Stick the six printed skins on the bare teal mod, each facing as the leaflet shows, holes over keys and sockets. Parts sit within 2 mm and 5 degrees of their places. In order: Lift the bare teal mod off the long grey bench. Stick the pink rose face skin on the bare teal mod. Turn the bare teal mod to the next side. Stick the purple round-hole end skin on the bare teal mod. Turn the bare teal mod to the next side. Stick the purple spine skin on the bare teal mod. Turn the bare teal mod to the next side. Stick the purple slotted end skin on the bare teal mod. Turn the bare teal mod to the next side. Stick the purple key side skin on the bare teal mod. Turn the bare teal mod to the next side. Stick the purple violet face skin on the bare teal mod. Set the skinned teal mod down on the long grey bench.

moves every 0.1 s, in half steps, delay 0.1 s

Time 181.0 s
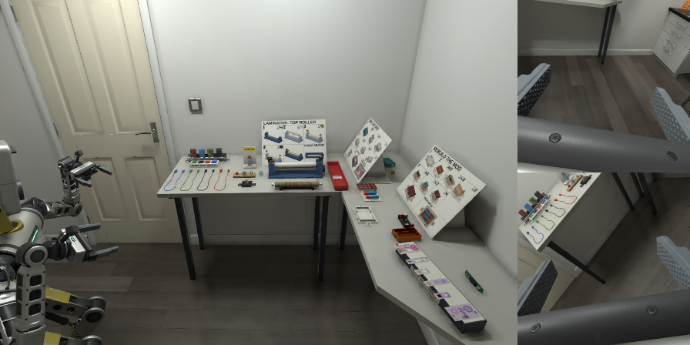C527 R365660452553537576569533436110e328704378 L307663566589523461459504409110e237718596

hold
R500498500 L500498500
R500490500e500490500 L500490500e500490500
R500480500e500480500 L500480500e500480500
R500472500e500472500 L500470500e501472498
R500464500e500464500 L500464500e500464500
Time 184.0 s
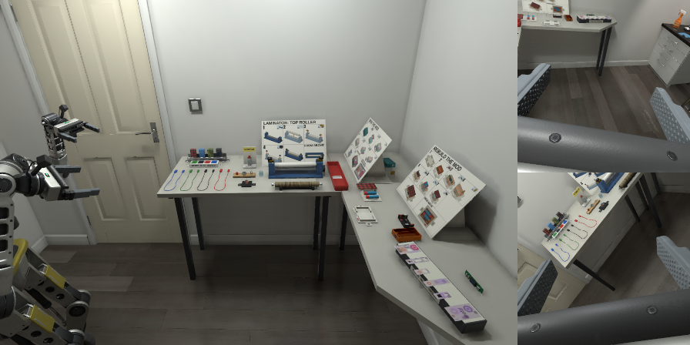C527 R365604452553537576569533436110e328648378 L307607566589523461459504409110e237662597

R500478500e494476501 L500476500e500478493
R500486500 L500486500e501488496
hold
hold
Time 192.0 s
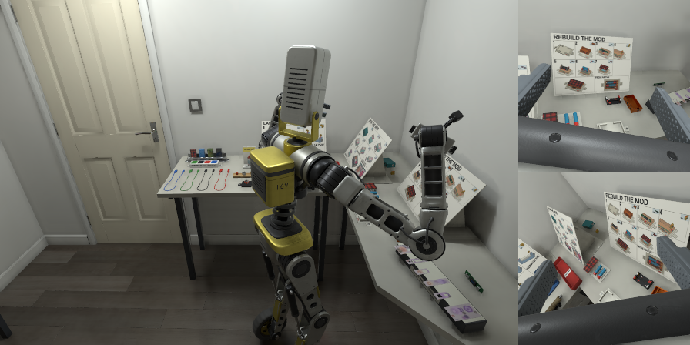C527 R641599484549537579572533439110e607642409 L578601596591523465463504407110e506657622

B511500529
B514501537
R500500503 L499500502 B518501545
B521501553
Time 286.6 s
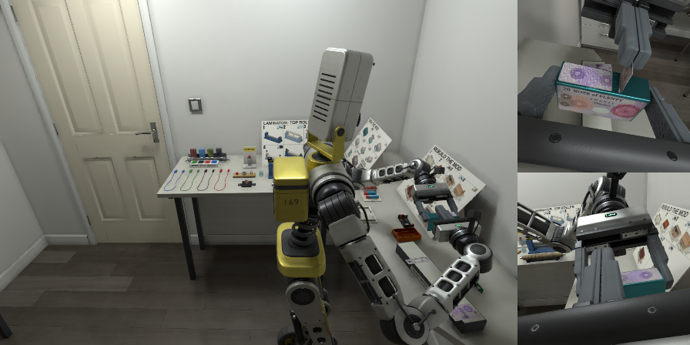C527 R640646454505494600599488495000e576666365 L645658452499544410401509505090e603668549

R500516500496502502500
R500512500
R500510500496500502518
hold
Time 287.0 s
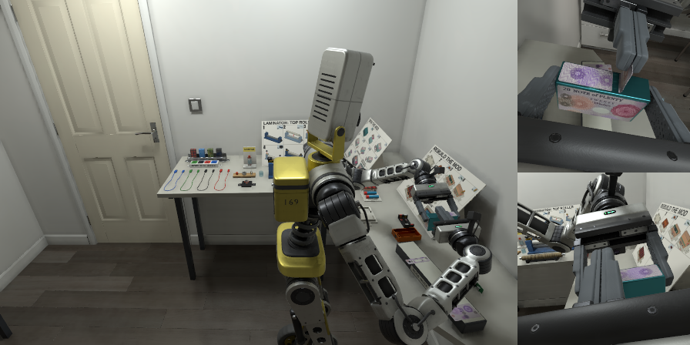C527 R640646454505493600599488494000e576666365 L645657452499543410401509505090e603668548

R500510500
hold
R503506500498502499533
R503506500 L497500500500502500500
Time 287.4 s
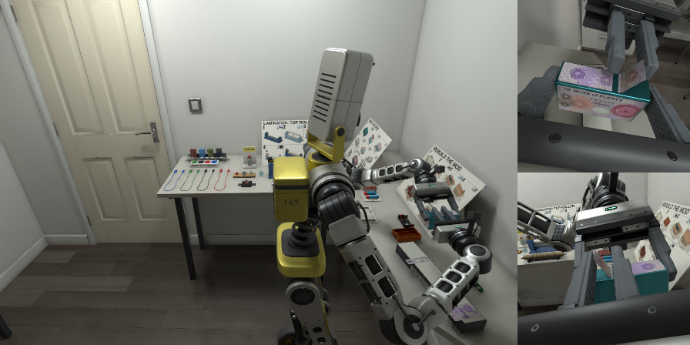C527 R640647454505494600599489495019e576666365 L645656452499542409401509505090e603668548

R499500502498500499500 L500506503
hold
R500500500500500500515
R500500500500500500500
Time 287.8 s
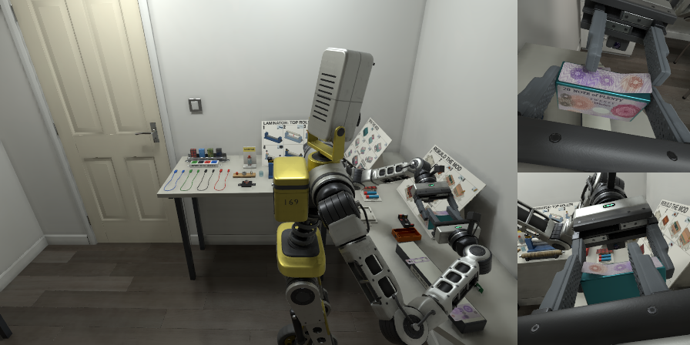C527 R640648454505495600599488494065e576666365 L644656452499542409401509506090e603668548

R500500500499500502500
R502502501491502506500
R503504502483502510500
R505504504478502513500
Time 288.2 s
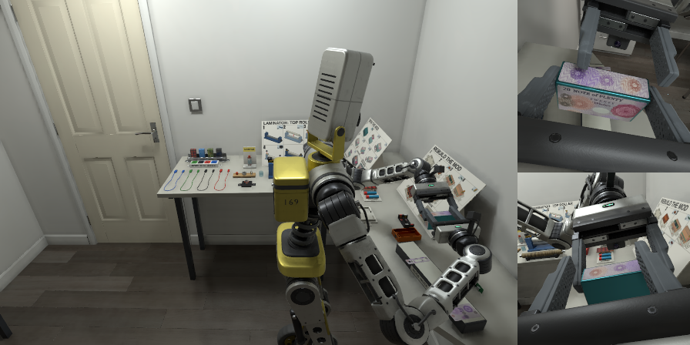C527 R640648454506499600599491494067e577663363 L644656452499542409401509506090e603668548

R505508504479502515500
R496510502486502509500
R484512501495500504500
R472510502
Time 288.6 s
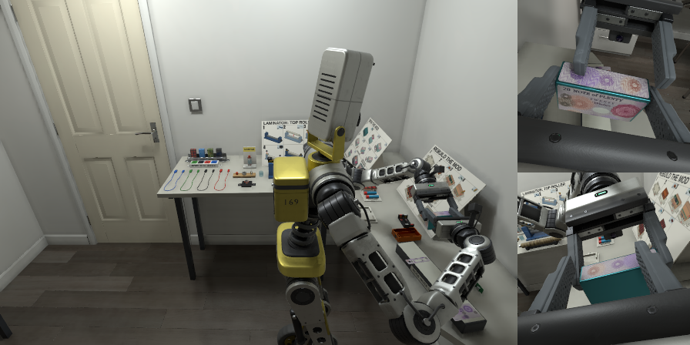C527 R641649455507511599600498493067e579659360 L645656452498542409401509506090e603668548

R464510501
R460508500
R459508502
R462504502
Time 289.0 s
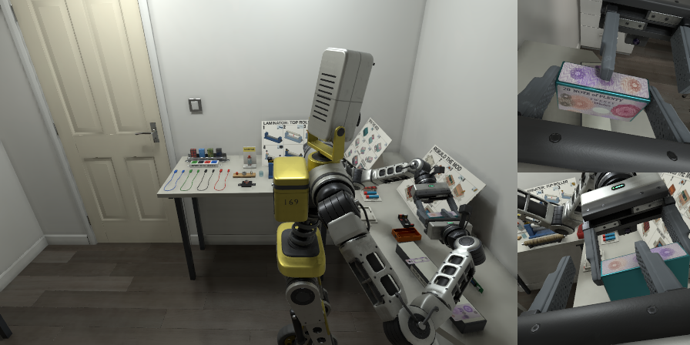C527 R634650455507511599600498494067e574659358 L644657452498543410401509506090e603668548

R468500496
R481490479
R500484460502500501517
R529506457510498497500
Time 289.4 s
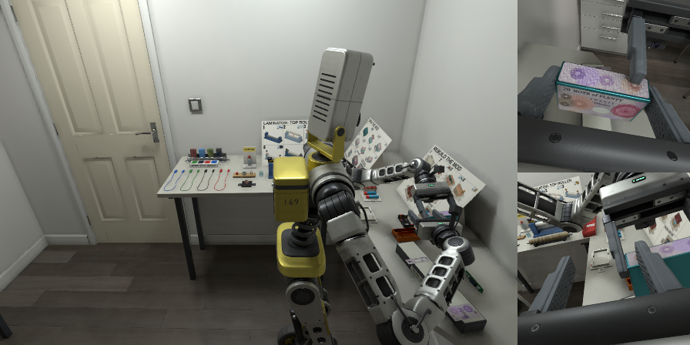C527 R627649452507512599600498494068e568656353 L644656452499542409401509506090e603668548

R553540465518498493522
R570560479524498491500
R571564495524498491505
R550548519518498493500
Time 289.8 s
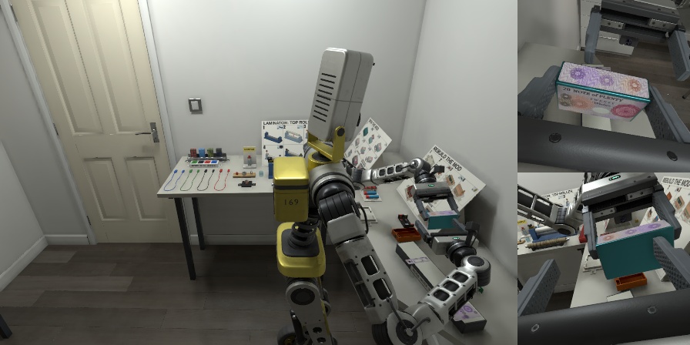C527 R639657446505497600600494494108e571668364 L644656452499542409401509506090e603668548

R528526540508500496500
R512508544504500498500
R506500536
R502498521
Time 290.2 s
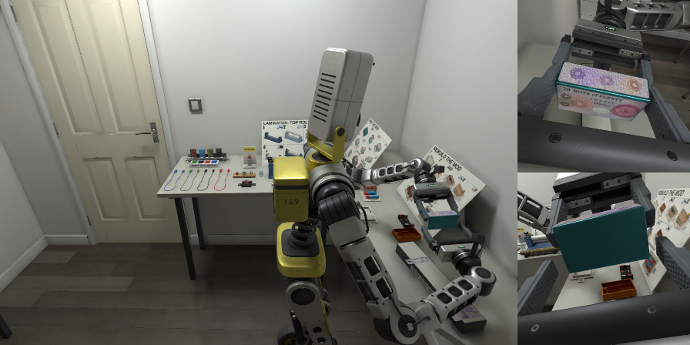C527 R645663453504490599600491495108e576672372 L644656452499542409401509506090e603668548

hold
hold
hold
hold
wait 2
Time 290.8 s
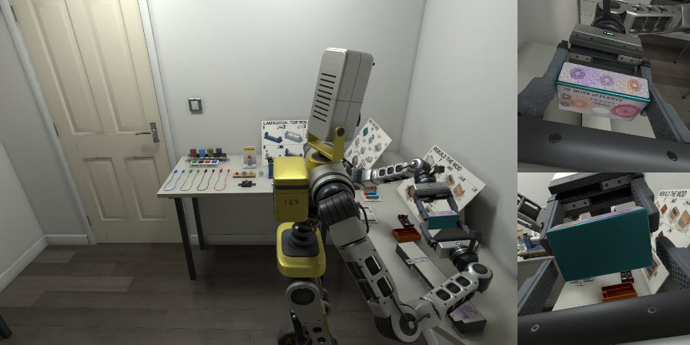C527 R645662455504491599600492495108e576672372 L644656452499542409401509506090e603668548

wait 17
R500500500500500500460
R500500500500500500460
R500500500500500500460
R499498502500500500490
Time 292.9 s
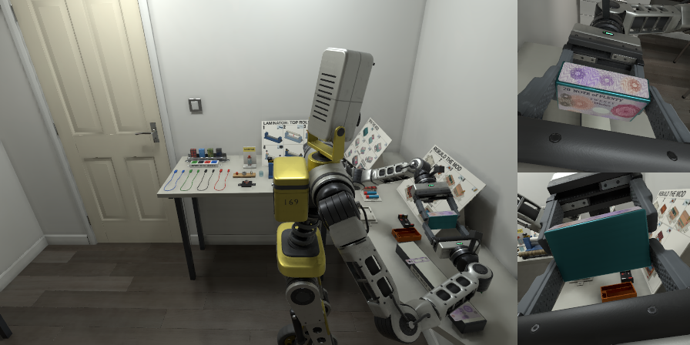C527 R645662455505491599600492495090e576672372 L644656452498542409401509506090e603668548

R499498502500500500490 L500500500500500500518
R498500499500500500490
hold
L500500500
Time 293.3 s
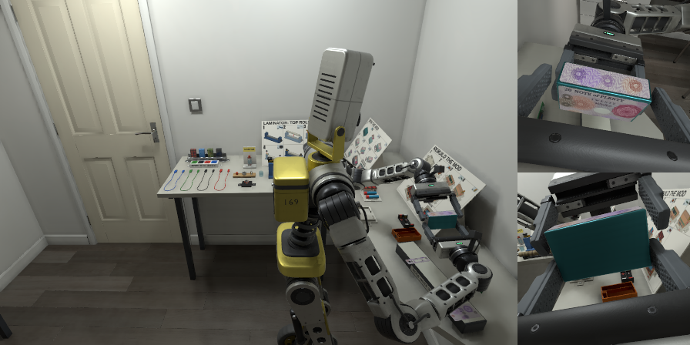C527 R645662455505491599600492495090e576672372 L644656452498542409401509506108e603668548

hold
L501494513
L500486530500500500492
L499476542
L501470543500502500480
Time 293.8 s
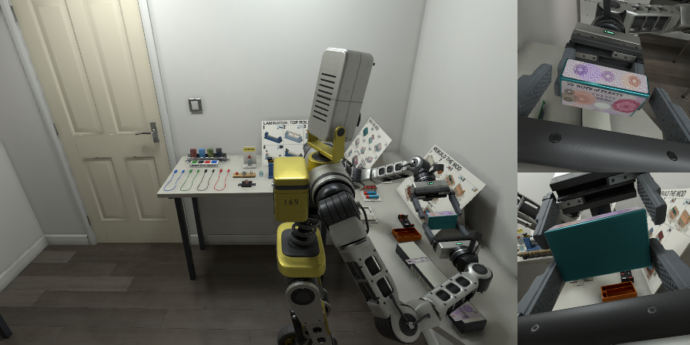C527 R645662454505491599600492495090e576672372 L645655455498542409401509506106e603668550

R500498500499500492500 L499470524500504500500
R501498498499500482500 L500476500500504500490
R502496497498502466500e504500501 L499482484500504500500
R504494495497502450500 L501486481500504500500
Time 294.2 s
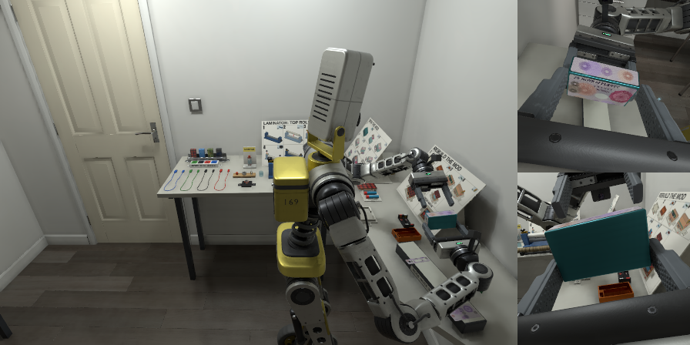C527 R645662454504491600599485495090e576672372 L645649460497542409401509508076e604665553

R505494494497502440500 L501492488500504500500
R505494494496500438500
R504494495494500436500
R505494494496502435500
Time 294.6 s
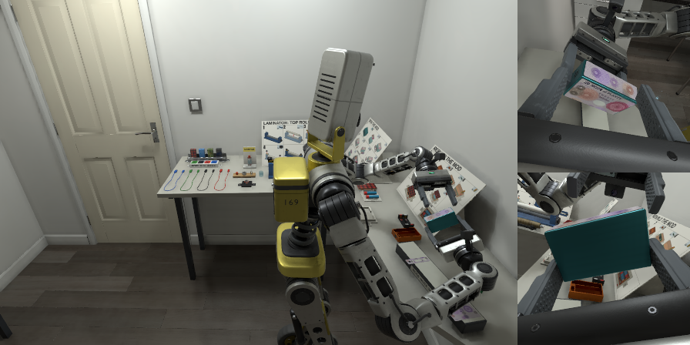C527 R646661453501494600581442495090e578673374 L645647458494542410401509510076e606664551

R506496492497502436500
R505496494497502436500
R505494494496502435500
R505494494494502436500
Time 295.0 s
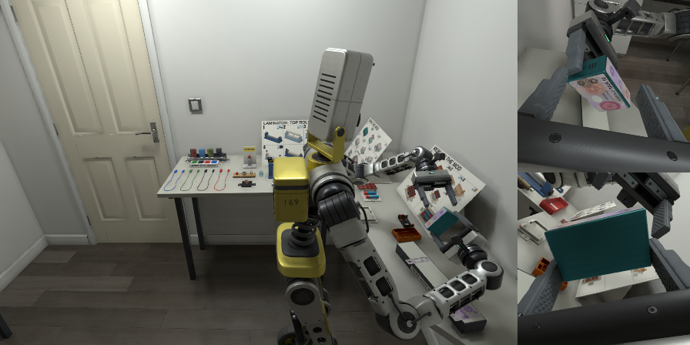C527 R647660451501497600545411497090e579675377 L645647458494542409401509510076e606664551

R505494494495502439500
R505494494497500443500e503498502
R504494495499500454500
R502496497498500469500
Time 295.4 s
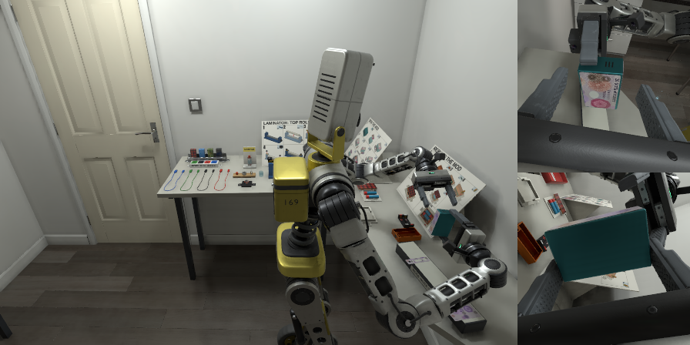C527 R648659450501500600502400500090e579675377 L645647458494542409401509510076e606664551

R501498498499500482500
hold
hold
hold
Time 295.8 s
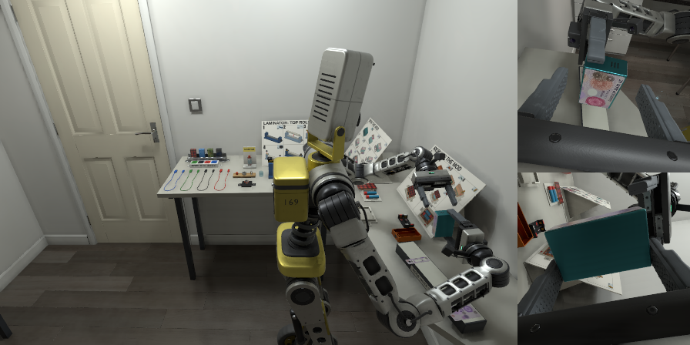C527 R648659450501501600491400501090e580675378 L645647458495542409401509510076e606664551

L497506488
L495512474
L494516464
L497518463501498498500
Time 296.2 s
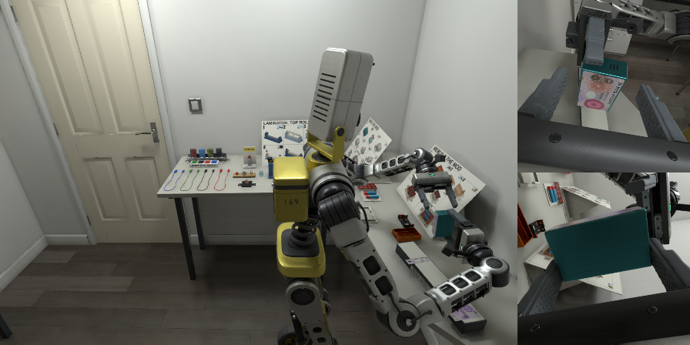C527 R648658450501501600491400501090e580675378 L644648455494542409401509510076e606664550

L496516468
L499512474
L501506486
hold
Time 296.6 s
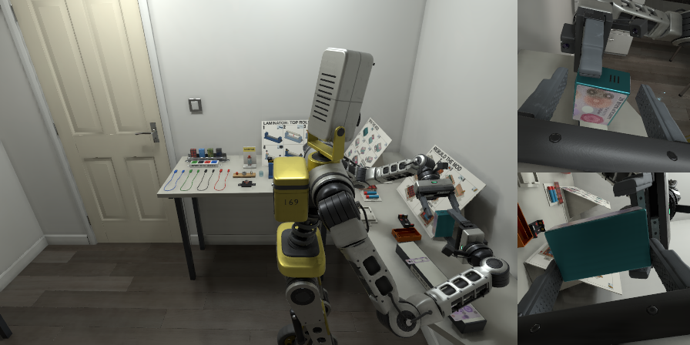C527 R648658450501501600491400501090e580675378 L644652448495543410401509509076e607666545

hold
L499500502500500500460
L500500500500500500460
L500500500500500500460
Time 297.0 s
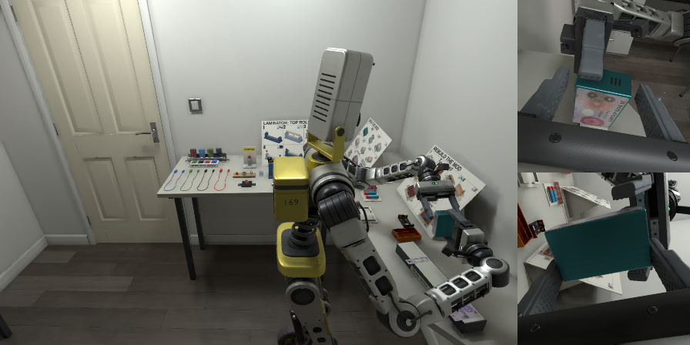C527 R648658450501501600491400501090e580675378 L644652448495543410401510509058e607666545

L498500499500500500490
L498500499500500500490
R500500500 L498500499500500500490
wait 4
R502500501500502500518
hold
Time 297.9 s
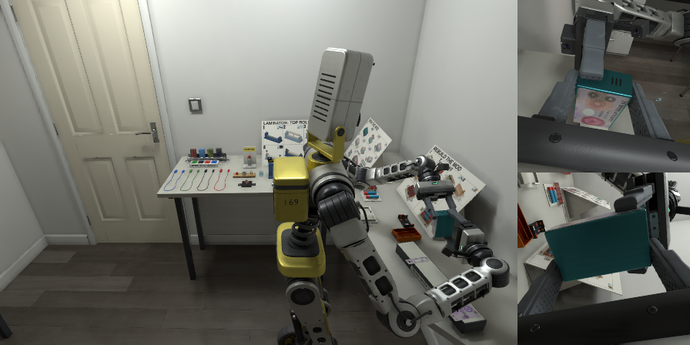C527 R648658450500501600491400501090e580675378 L644652447496543410401510509054e607666545

hold
hold
R498500489
R498500472
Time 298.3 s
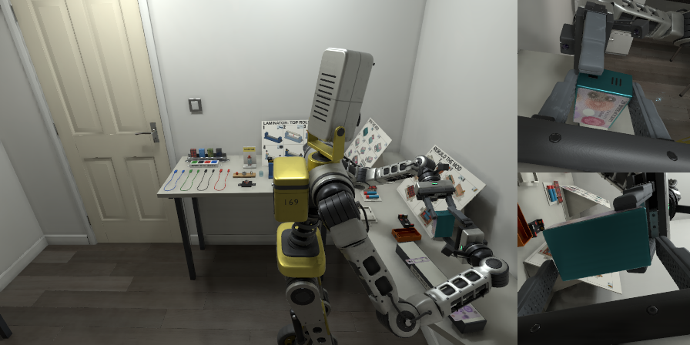C527 R648658450501501600491400501108e579675378 L643652447496543410401510509054e607666545

R497502446497500500497
R495508422494500501500
R489526410483498500477 L502498501499498502500
R475552412463498500500 L504498501499494502500
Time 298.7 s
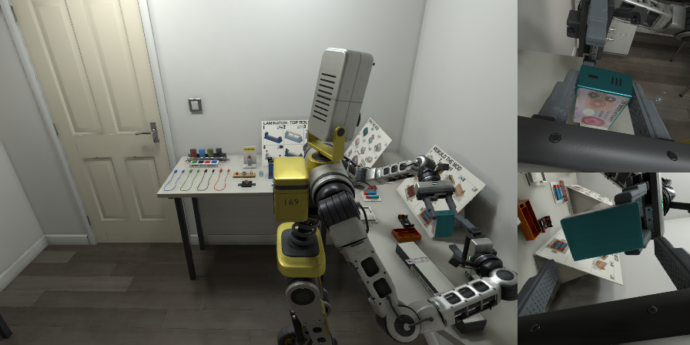C527 R647661434501507600491401507081e576671371 L644652447496543410401509509054e607666545

R463572418447498501474 L504498501499494502500
R458582422442496502500 L502498501500496500500
R458584425440496501475
R460584423438498499500
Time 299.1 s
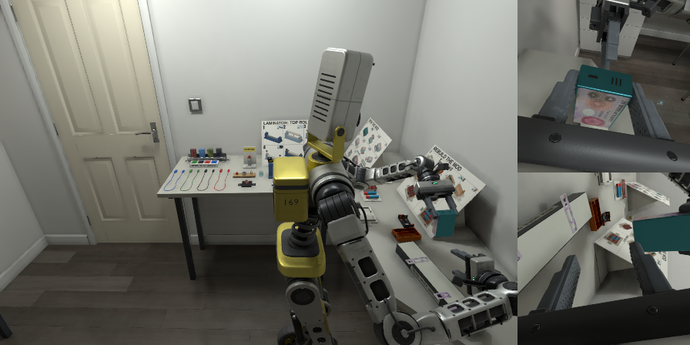C527 R640675419499541591492409541041e570665361 L644651448499542409401509506054e607666545

R462584440447498501491
R472582470463498500500
R484572498477498501500 L500500500
R495552511
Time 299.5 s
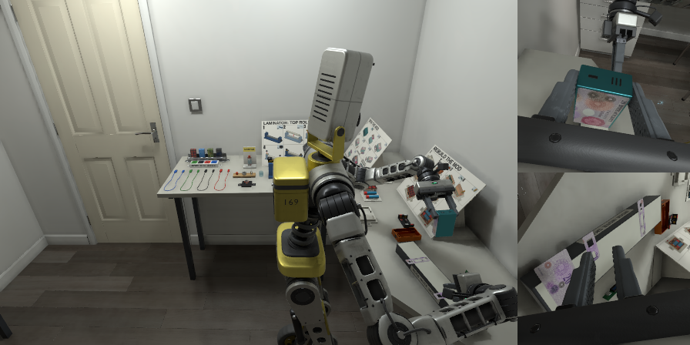C527 R632694409498570572491429569021e563660354 L644651448499542409401509506054e607666546

R499530514
hold
hold
hold
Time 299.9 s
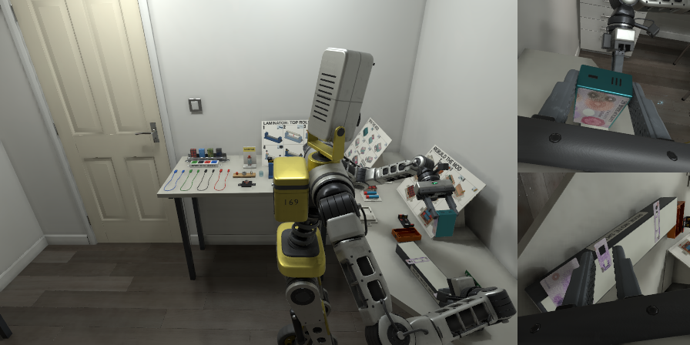C527 R632698411498570571491429570021e563661355 L644651448499542409401509506054e607666546

hold
R500516510
R499532522
R499540529
R500536527
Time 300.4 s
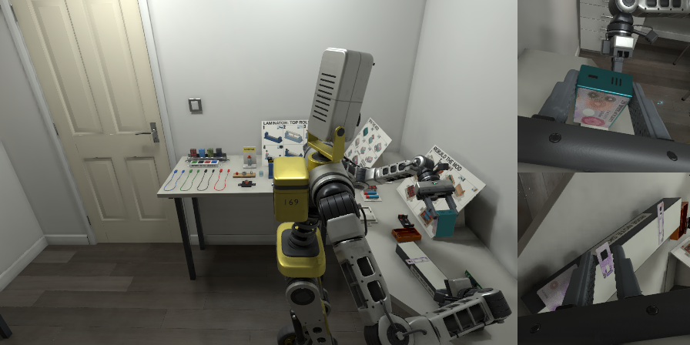C527 R632703414498570571491429570021e563663357 L644652448499542409401509506054e607666546

R499530524
R499522522
R498512513
R499504504
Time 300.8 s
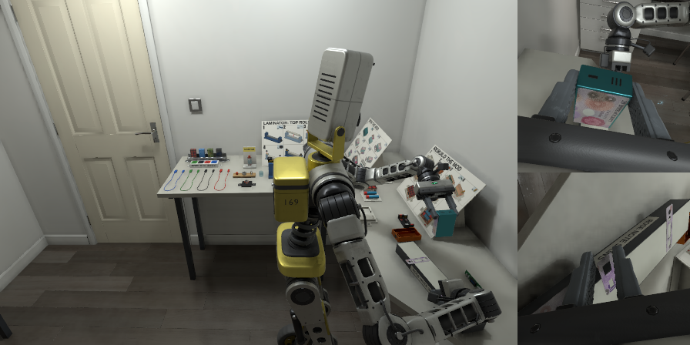C527 R632709419498570571491429570021e564666360 L644651448499542409401509506054e607666546

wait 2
R500496500
R502492501500500500480
R503490500
R503488502
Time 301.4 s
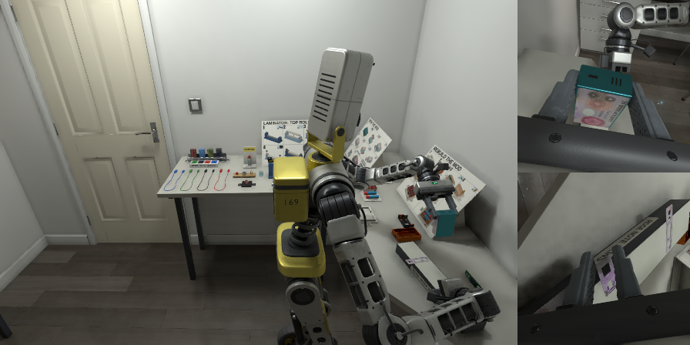C527 R632708419498571571492430571011e564666360 L644652447499542409401509506054e607666546

R508486503
R506492502
R504494501
R503492502
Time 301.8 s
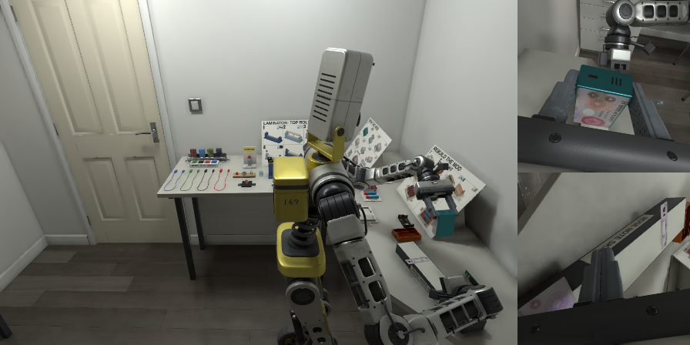C527 R633706420498570571491429570000e565666360 L644651448499542409401509506054e607666546

R508486503
R508484503
R508480503
R508472503
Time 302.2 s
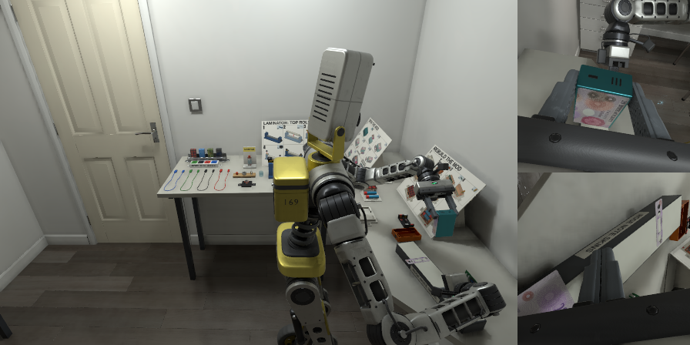C527 R634703420498570571491429570000e567666360 L644651448499542409401509506054e607666546

R505462504507502500500
R500450503518506503500
R498426503528508506500
R499400504537510507500e489488485
